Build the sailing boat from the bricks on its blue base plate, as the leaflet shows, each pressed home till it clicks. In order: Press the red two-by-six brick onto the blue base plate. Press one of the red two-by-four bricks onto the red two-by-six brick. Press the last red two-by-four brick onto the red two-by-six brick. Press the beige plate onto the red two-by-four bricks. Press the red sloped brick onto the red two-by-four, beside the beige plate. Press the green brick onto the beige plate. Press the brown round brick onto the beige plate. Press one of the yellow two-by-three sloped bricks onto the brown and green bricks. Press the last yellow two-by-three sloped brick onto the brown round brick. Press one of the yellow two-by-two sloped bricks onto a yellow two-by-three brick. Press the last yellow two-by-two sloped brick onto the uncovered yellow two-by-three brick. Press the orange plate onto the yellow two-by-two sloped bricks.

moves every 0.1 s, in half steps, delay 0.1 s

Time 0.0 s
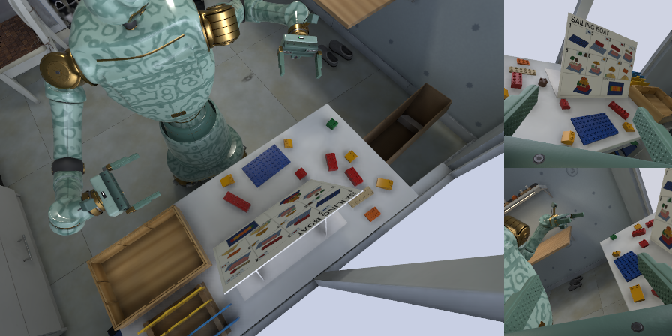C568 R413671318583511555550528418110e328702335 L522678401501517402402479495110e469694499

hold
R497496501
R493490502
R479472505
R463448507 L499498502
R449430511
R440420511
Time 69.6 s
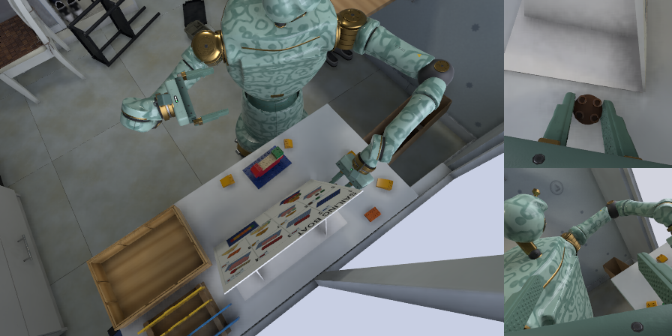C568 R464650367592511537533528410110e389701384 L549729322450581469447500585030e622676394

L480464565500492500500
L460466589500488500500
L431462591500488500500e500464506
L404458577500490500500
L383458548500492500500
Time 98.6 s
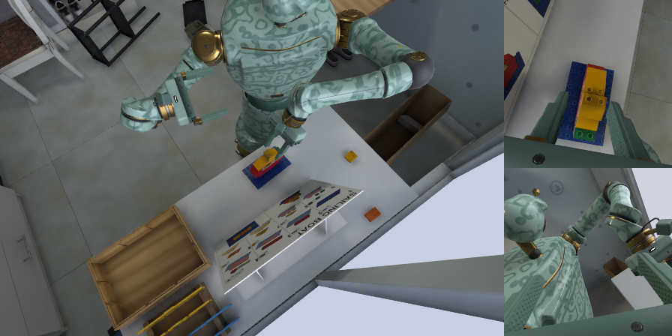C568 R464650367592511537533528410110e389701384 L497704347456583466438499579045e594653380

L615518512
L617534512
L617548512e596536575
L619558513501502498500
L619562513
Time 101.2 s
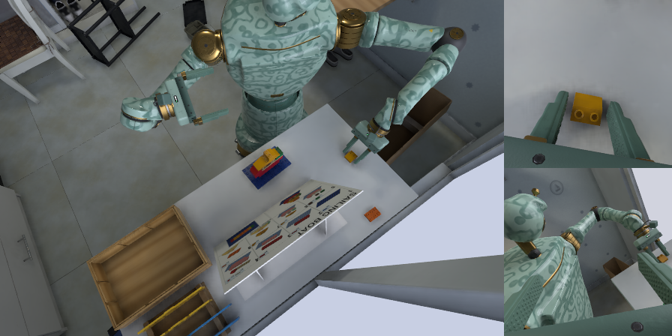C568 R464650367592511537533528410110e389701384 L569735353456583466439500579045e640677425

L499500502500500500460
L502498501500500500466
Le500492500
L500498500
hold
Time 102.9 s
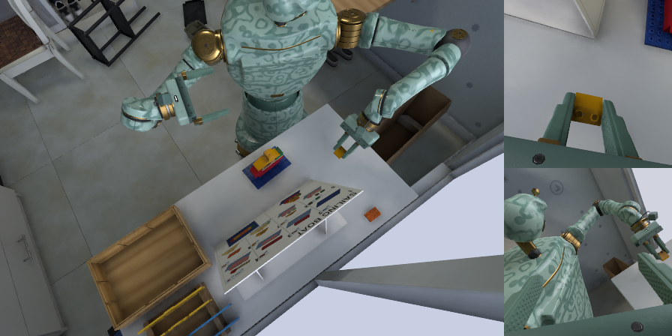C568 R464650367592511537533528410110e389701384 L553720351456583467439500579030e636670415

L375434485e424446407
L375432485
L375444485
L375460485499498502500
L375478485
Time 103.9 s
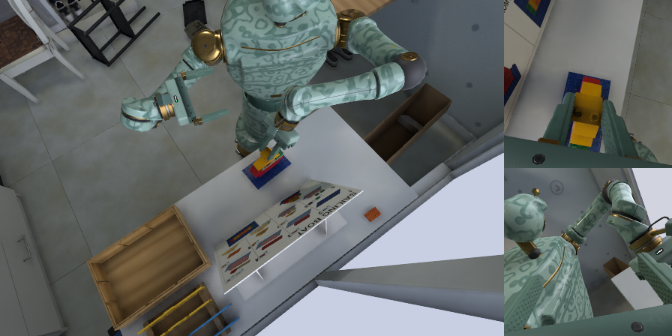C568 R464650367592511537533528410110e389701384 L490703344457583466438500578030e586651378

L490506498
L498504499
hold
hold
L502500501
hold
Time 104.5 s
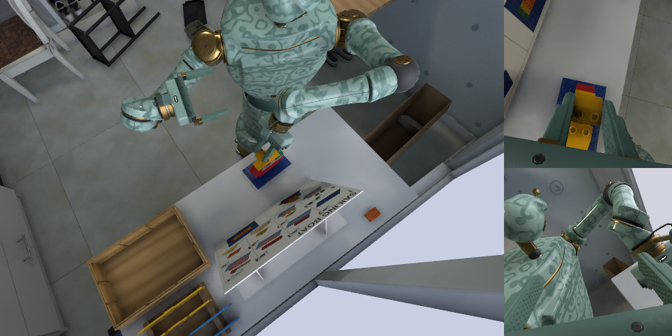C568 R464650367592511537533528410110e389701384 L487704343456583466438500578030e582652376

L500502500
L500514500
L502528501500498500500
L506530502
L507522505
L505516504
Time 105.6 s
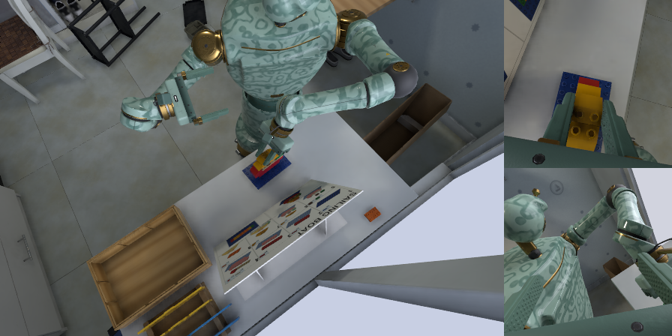C568 R464650368592511537533528410110e389701384 L488712343456583465437500578030e582657375

L501516498
hold
hold
L500508500
L500502500500500500515
L499500502
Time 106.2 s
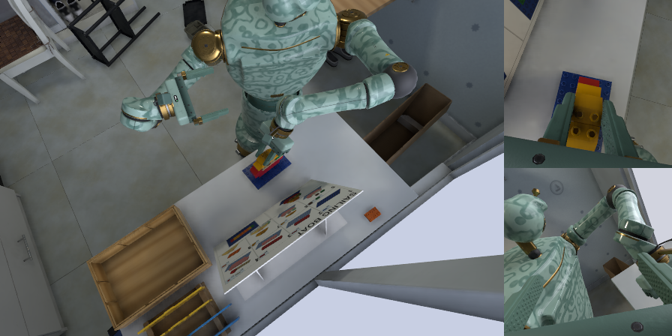C568 R464650367592511537533528410110e389701384 L488712343456583466437499578030e582657375

hold
hold
hold
hold
L502478501
L504458501
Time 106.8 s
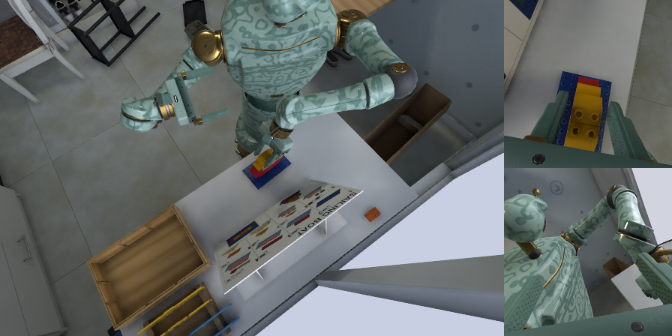C568 R464650367592511537533528410110e389701384 L488713343456583466438499578045e582657375

L514454503
L530466505
L564482505
L595490504
L615498501
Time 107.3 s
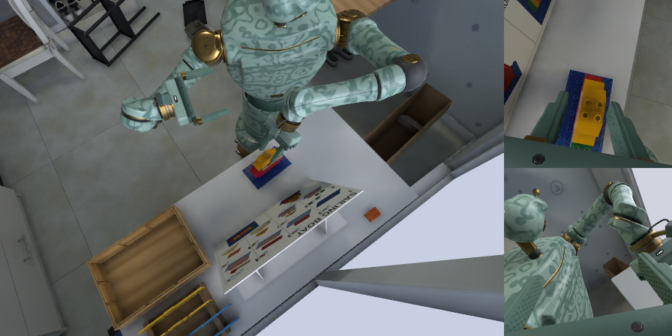C568 R464650367592511537533528410110e389701384 L495704344456583466438499578045e590653378

L622504495
L623514487e596520558
L620522477
L620530466
L617538457500502500500
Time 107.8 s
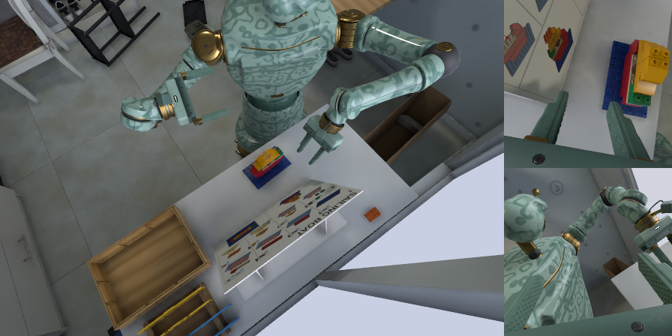C568 R464650367592511537533528410110e389701384 L527706341456583465438499578045e616658392

L612544446499504502500
L604546439497504503500
L600546429497506503500
L594544420497506503500
L587538413495506502500
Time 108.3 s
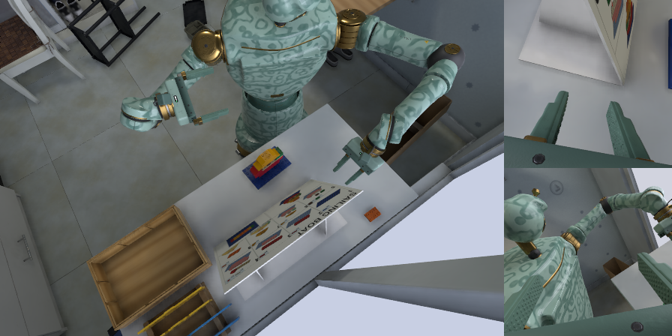C568 R464650367592511537533528410110e389701384 L556717326453581466440499580045e627670401

L579532410495506502500
L566522412
L554516420497502501500
L534510444
L516506470
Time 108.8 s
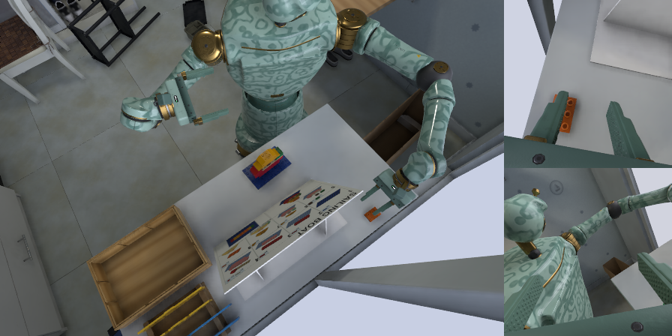C568 R464650367592511537533528410110e389701384 L576726303449579466444499583045e620678392

L503504486498500499500
L500504496
hold
hold
L499498502
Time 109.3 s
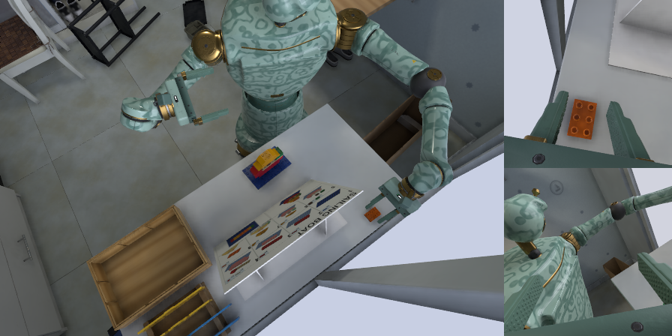C568 R464650367592511537533528410110e389701384 L578727299449579466444500583045e616679389

hold
L499502502
L499516502
L500530500
L500532500
L499526502
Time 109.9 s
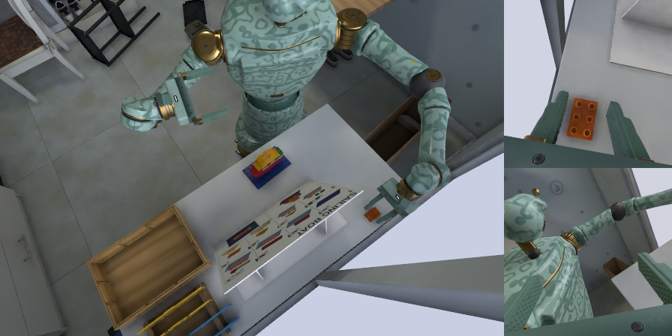C568 R464650367592511537533528410110e389701384 L578731299449579466444500583045e616681389

L499516502
L499508502
hold
hold
L500498500500500500460
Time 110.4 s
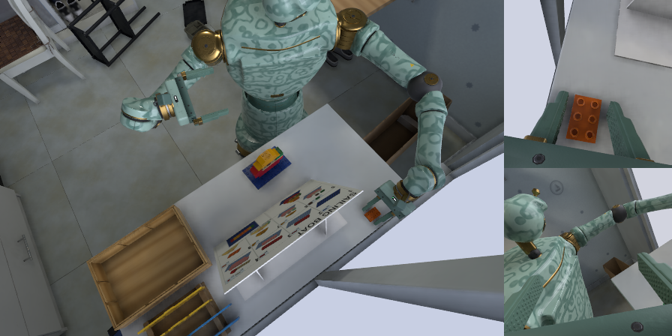C568 R464650367592511537533528410110e389701384 L578735299449579466444500583045e616683389

L500498500500500500460
L499498502500500500460
L499498502500500500490
L499498502500500500490
L499498502500500500490
hold
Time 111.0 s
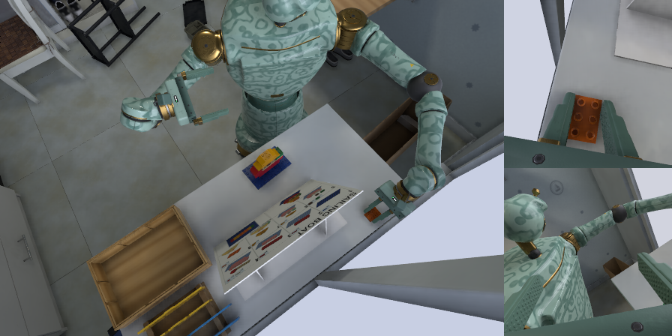C568 R464650367592511537533528410110e389701384 L578735299449579466444500583030e616683389

hold
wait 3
L500474500
L499450502
L493446512e513466511
L485460528500498500500
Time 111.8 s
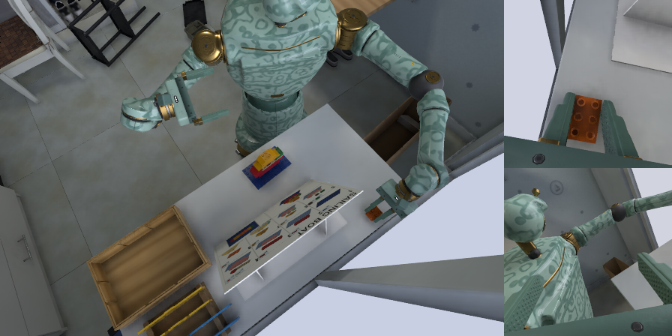C568 R464650367592511537533528410110e389701384 L578732299449579466444500583030e616681389

L468468556500496500500
L451468580500496500500
L437462594500496500500
L425454596500496500500
L416448592502496501500
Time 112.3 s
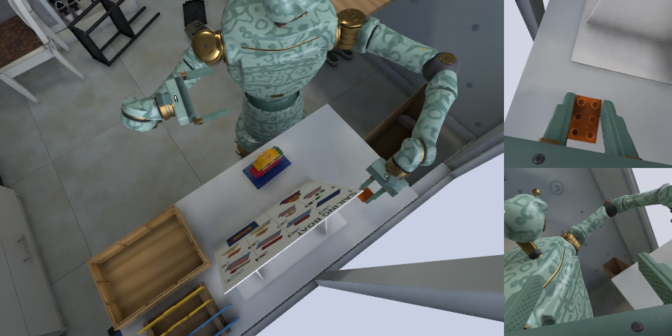C568 R464650367592511537533528410110e389701384 L568720314451579463441501581030e626673399

L410442586502496501500
L402442578502496501500e492456499
L396444570
L390452559500498500500
L387462549
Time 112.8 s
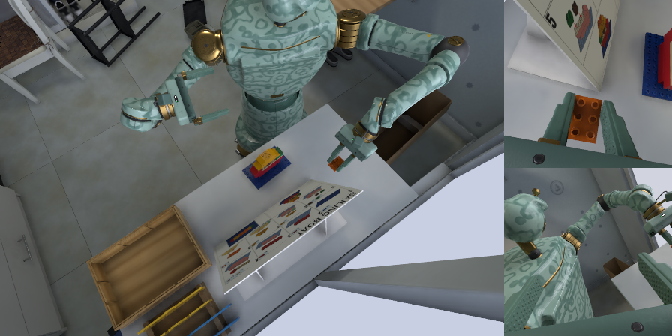C568 R464650367592511537533528410110e389701384 L543706336452579462438500579030e626663402

L383476539
L382488530e424466441
L379496520
L380498512
L387500504499500502500
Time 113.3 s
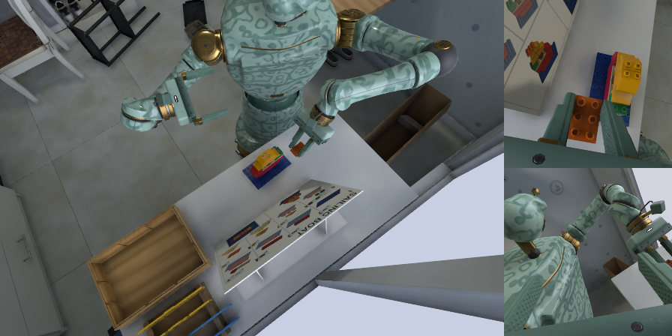C568 R464650367592511537533528410110e389701384 L512701346453579462438501578030e607654387

L404500500
L435502497
L467506498
L488506498
L498504499
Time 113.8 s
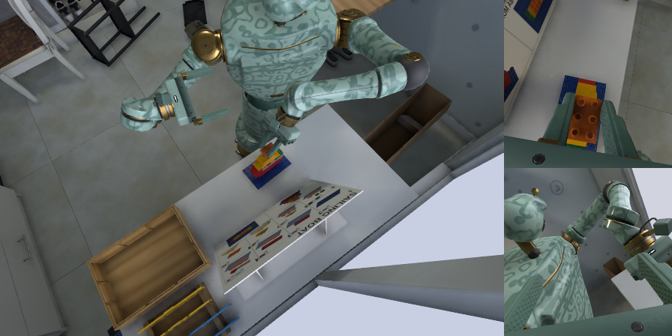C568 R464650367592511537533528410110e389701384 L491702346452579462438500578030e588652378

hold
L502500501
hold
hold
L500508500
L500516500
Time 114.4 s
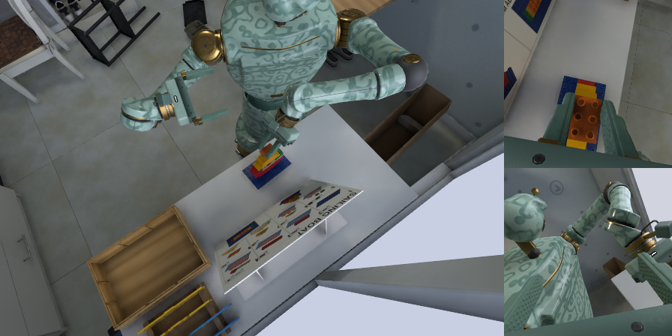C568 R464650367592511537533528410110e389701384 L491703346452579462438500578030e588653378

L502518501
L502514501
L500512500
L499510502e496500499
L499510502e498498499
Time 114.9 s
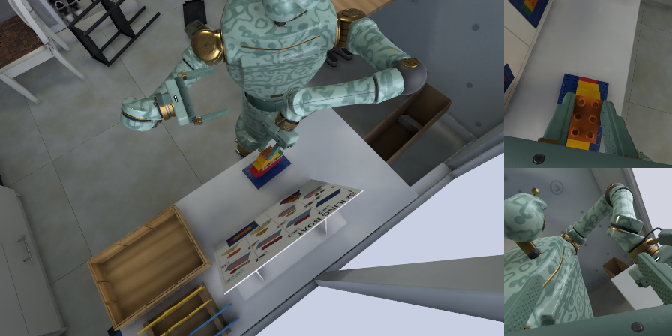C568 R464650367592511537533528410110e389701384 L491707345452579462438500578030e588655377

L502514501503500499500
L502518501
L501520498503500497500
L500518500
hold
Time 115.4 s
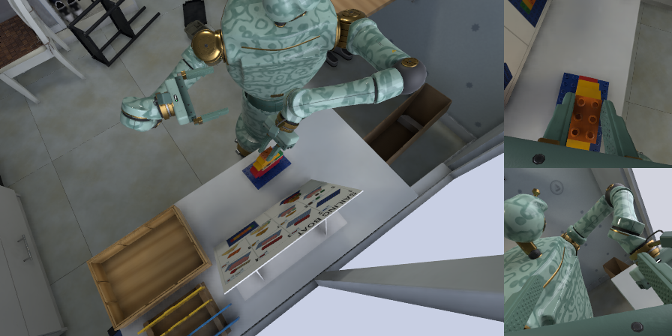C568 R464650368592511537533528410110e389701384 L491708345452579462438500578030e588655377

hold
L502510501501500498500
L502502501500500500515
hold
L499498502
hold
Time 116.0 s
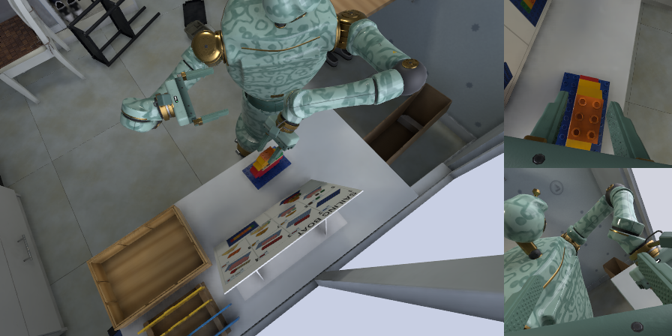C568 R464650367592511537533528410110e389702384 L491709345451579462438500578045e588656377

L499494502
L500476500
L502458501
L511456506
L524462511500500500513
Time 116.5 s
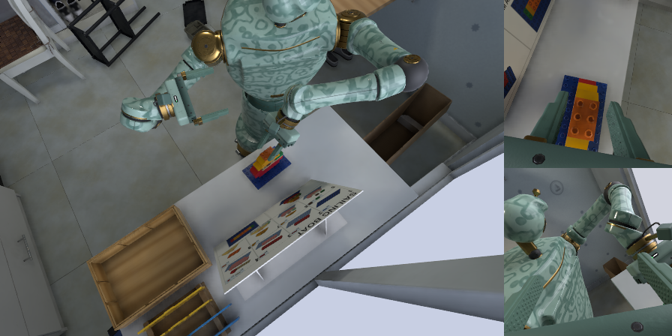C568 R464650367592511537533528410110e389701384 L491703345452579462438500578045e588653377

L549462518
L570458524500500500524
L584458532
L590464534500500500513
L583478534e577498557
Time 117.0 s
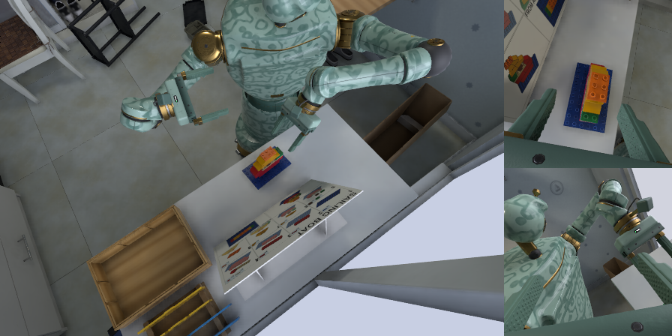C568 R464650367592511537533528410110e389701384 L507692351451578461438500578084e602649386

L572492530501500498513
L548500520
L526502510503500499512
L511500504
L503500503500500500500
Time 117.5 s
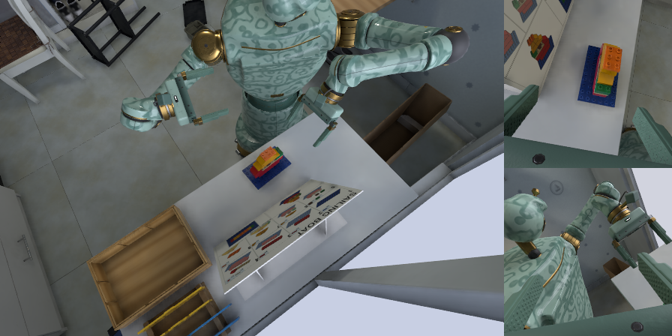C568 R464650367592511537533528410110e389701384 L521691357452579462438500578109e617650396

hold
L500500500
hold
hold
hold
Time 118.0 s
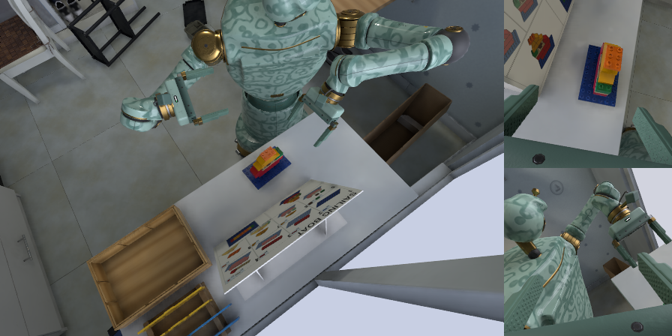C568 R464650367592511537533528410110e389701384 L521691357452579462438500578109e617651397

hold
hold
hold
hold
hold
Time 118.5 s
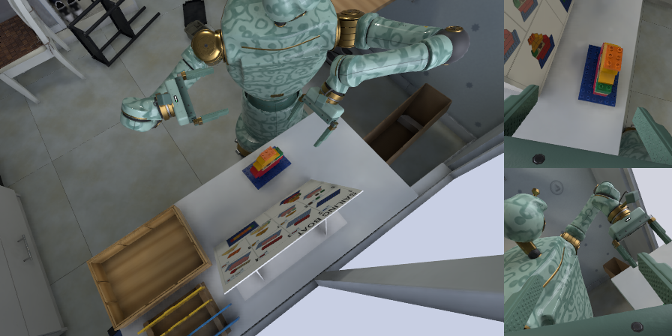C568 R464650367592511537533528410110e389701384 L521691357452579462438500578109e617651397

done
